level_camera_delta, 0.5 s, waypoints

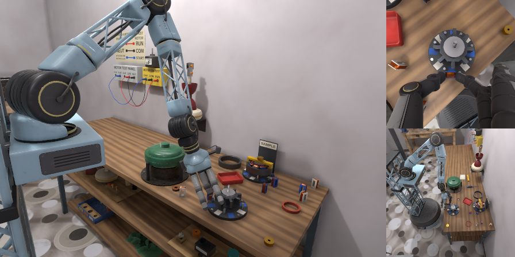R 77 496 823, 39 92 0, 7 -3 -100, 20, tips 0 -23 175, 30 105 172, 0 20 178, -30 102 174. Base. Camera 583, 1 29 96, 100 -3 0

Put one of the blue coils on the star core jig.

R502504492500500501485t500513495i500505496m500477490r500498501 B500500500
